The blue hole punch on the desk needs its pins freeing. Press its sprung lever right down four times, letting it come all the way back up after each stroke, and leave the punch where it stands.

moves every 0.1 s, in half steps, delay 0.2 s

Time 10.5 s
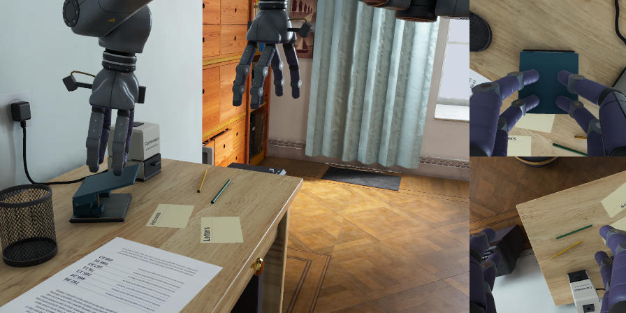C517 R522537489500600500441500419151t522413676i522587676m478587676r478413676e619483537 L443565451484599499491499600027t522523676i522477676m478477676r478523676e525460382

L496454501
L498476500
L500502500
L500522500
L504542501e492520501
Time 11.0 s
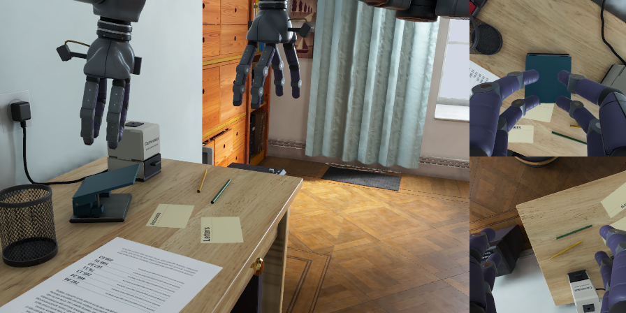C517 R522537489500600500441500419151t522413676i522587676m478587676r478413676e619483537 L442551451484599499491499600027t522523676i522477676m478477676r478523676e526455381

L508554501e492522501
L508552501e494518503
L506542501e496516503
L504524501
L502506500
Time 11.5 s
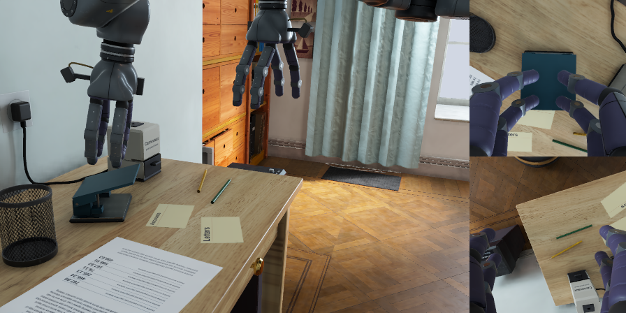C517 R522537489500600500441500419151t522413676i522587676m478587676r478413676e619483537 L443562451484599499491499600027t522523676i522477676m478477676r478523676e525459382

L498478498
L496458499
L494442499
L492438499
L494454499
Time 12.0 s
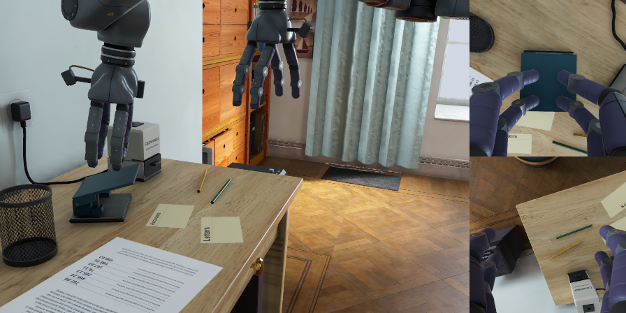C517 R522537489500600500441500419151t522413676i522587676m478587676r478413676e619483537 L443561451484599499491499600027t522523676i522477676m478477676r478523676e525459382

L498478500
L500504500
L502524500
L506542501
L508552501
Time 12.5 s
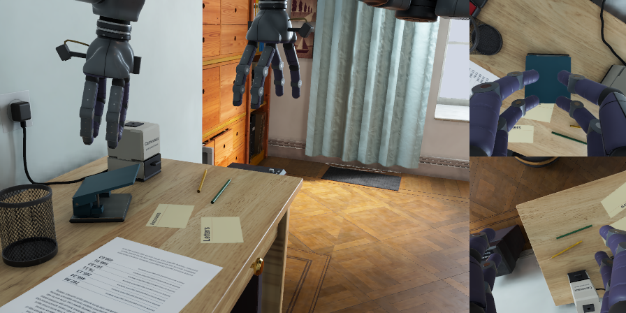C517 R522537489500600500441500419151t522413676i522587676m478587676r478413676e619483537 L441552451484599499491499600027t522523676i522477676m478477676r478523676e526456381

L508550501
L506542501
L502524502
L502510500
hold
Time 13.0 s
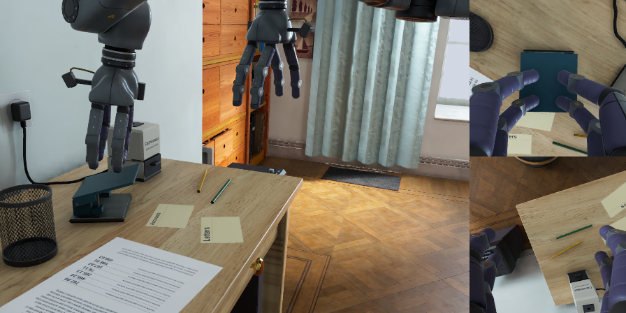C517 R522537489500600500441500419151t522413676i522587676m478587676r478413676e619483537 L443564451484599499491499600027t522523676i522477676m478477676r478523676e525460382

hold
hold
hold
L498478500t500502500i500498500m500498499r500502500
L496454499t500504500i500495500m500496499r500504500
L494436499t500512500i500487500m500487500r500512500
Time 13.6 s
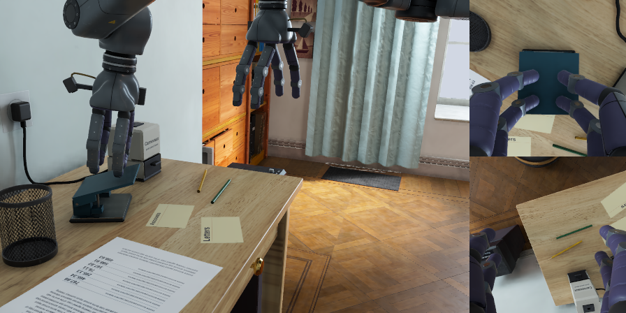C517 R522537489500600500441500419151t522413676i522587676m478587676r478413676e619483537 L443565451484599499491499600027t522523676i522477676m478477676r478523676e524460382

L494428499t500504500i500496500m500496500r500504500
L502416498t500509500i500491500m500491500r500509500e510470484
L513408492t500514500i500486500m500486500r500514500
L530408484t500522500i500478500m500477500r500522500e516460459
L542414480t500519500i500480500m500479500r500520500e517466449
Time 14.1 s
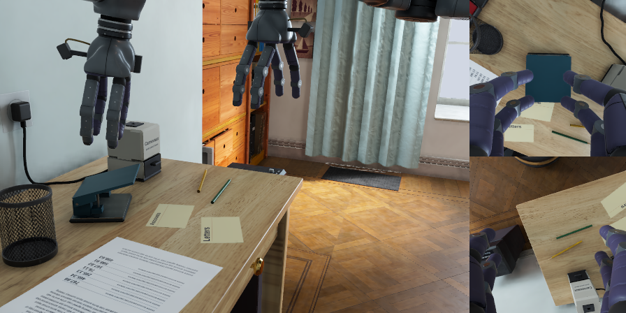C517 R522537489500600500441500419151t522413676i522587676m478587676r478413676e619483537 L442548451484599500491499600045t522532676i522468676m478469676r478532676e527454380

L542436482m500487500r500513500e516472453
L536460485
L521484491
L506496497
hold
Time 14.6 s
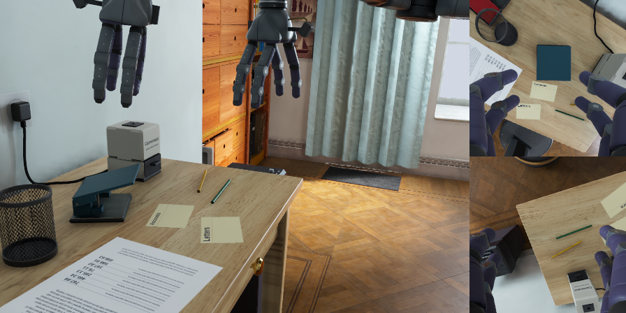C517 R522537489500600500441500419151t522413676i522587676m478587676r478413676e619483537 L452528446484599500491499600092t522556676i522445676m478444676r478555676e531444368

hold
hold
R502508500e500510500 L502508500e500510500
R500526500e500526500 L502526500e500526500
R500542500e500540500 L500542500e500540500
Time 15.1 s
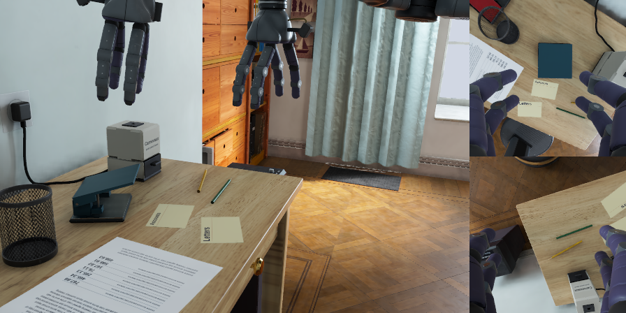C517 R522537489500600500441500419151t522413676i522587676m478587676r478413676e619483537 L453528446484599499491499600093t522556676i522444676m478444676r478556676e532444367

R500550500e500546500 L498550500e498544500
R500548500e500544500 L500548500e498542500
R500542500e500540500 L500542500e500540500
R500538500e500540500 L502538500e500540500
R500530500e500536500 L500530500e502538500
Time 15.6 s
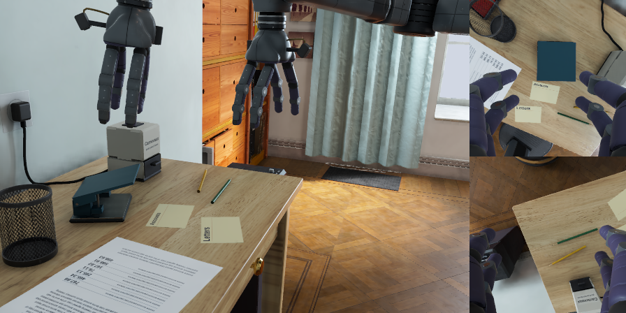C517 R522548489500600500441500419151t522413676i522587676m478587676r478413676e619493537 L453539446484599499491499600093t522556676i522444676m478444676r478556676e531454367

R500516500e500522500 L500516500e502526500
hold
hold
hold
hold
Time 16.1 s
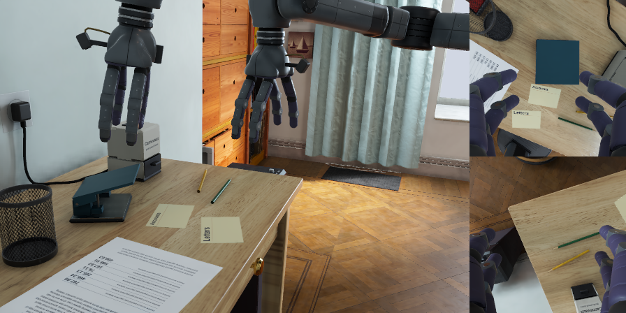C517 R522555489500600500441500419151t522413676i522587676m478587676r478413676e619500537 L452546446484599499491499600093t522556676i522444676m478444676r478556676e532462367

L492510503t500498500i500502500m500502500r500497500
L487518508t500489500i500511500m500511500r500489500
L481524511t500488500i500512500m500512500r500488500
L478530513498500500500t500489500i500512500m500512500r500488500
L476534514t500488500i500512500m500512500r500488500
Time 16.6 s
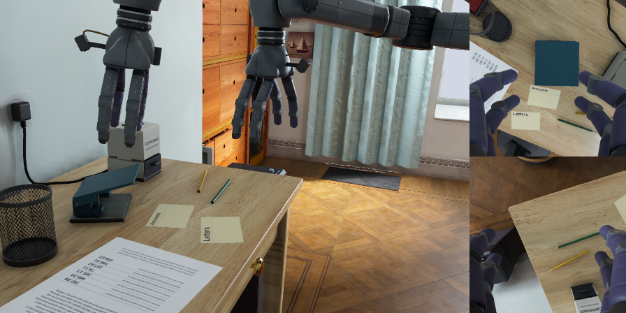C517 R522554489500600500441500419151t522413676i522587676m478587676r478413676e619500537 L451547446484599499491499600087t522553676i522447676m478447676r478553676e531463369

L474532514t500488500i500512500m500512500r500488500
L476528514t500488500i500512500m500512500r500488500
L481526511t500487500i500513500m500512500r500488500
L485520508t500488500i500513500m500512500r500488500
L489514506t500495498i500507498m500507498r500493498
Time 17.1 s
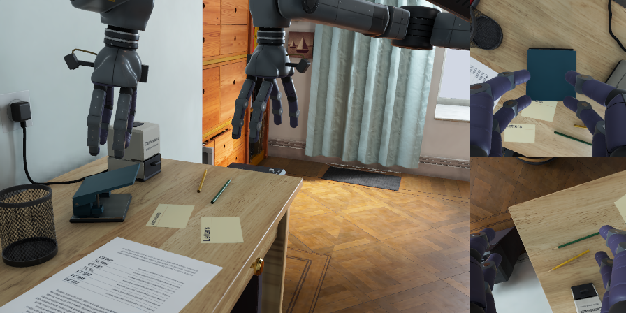C517 R522554489500600500441500419151t522413676i522587676m478587676r478413676e619500537 L444556450485599498491500600048t522533676i522466676m478466676r478534676e528468377

L494506503t500485494i500521492m500522492r500478492
Lt500497499i500505499m500504499r500496499
Lt500489498i500515496m500514496r500486496
Lt500507503i500493504m500493504r500507504
L500504500t500506502i500492503m500493503r500507503
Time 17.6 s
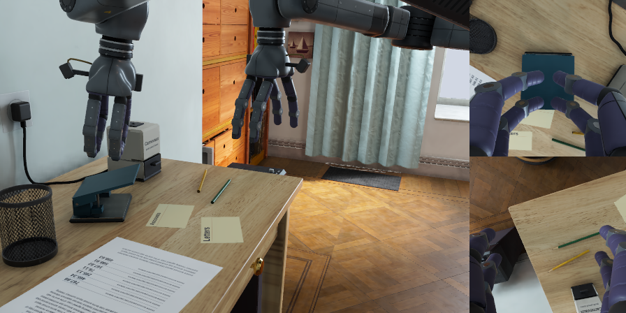C517 R522554489500600500441500419151t522413676i522587676m478587676r478413676e619500537 L442559451484599498491500600009t522515673i522487672m478486672r478513672e527471380

L500522500
L500540500t500502501
L504548501
L506546501
L510542499
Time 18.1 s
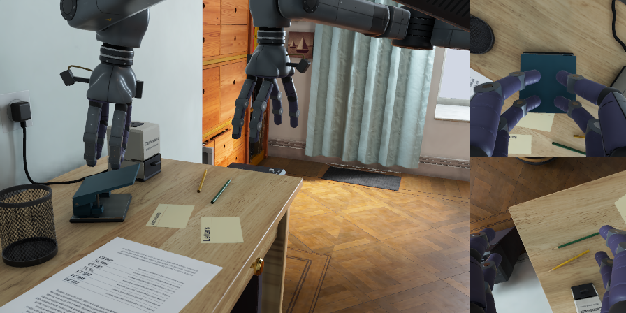C517 R522554489500600500441500419151t522413676i522587676m478587676r478413676e619500537 L442564451484599498491500600023t522521675i522479676m478479676r478520675e526473380

L508540499r500501501
R500500500 L506542499
L502538498m500499501
L502532498r500502502
Lm500500502
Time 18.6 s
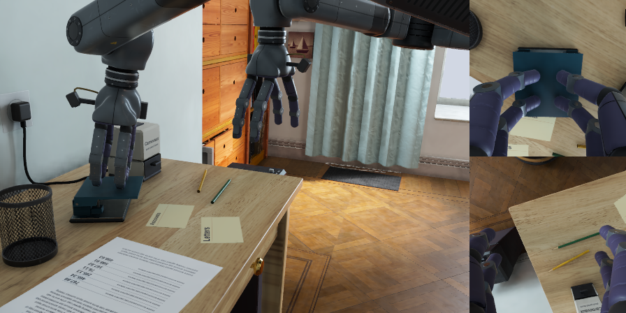C517 R523554489500600500441500419151t522413676i522587676m478587676r478413676e619500537 L444572452484599499491500600023t522521676i522479676m478479675r478520675e525475381

Lr500503502
hold
R496502501 Lt500502500i500498500m500498502r500505502
L502534498m500497503r500505503
Lt500501500r500506503
L499516496r500507503
L495494497m500496503
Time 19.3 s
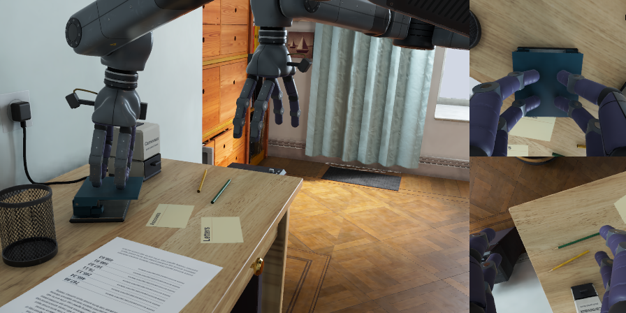C517 R523554488500600500441500419151t522413676i522587676m478587676r478413676e619500537 L444573452485599499491500600026t522523676i522478676m478479675r478520675e525476381

L492466499m500495503r500507503
L490446499m500494502
L494458499m500494502r500506502e503490493
L498478498m500498500r500501500
L500502498m500502498r500497498
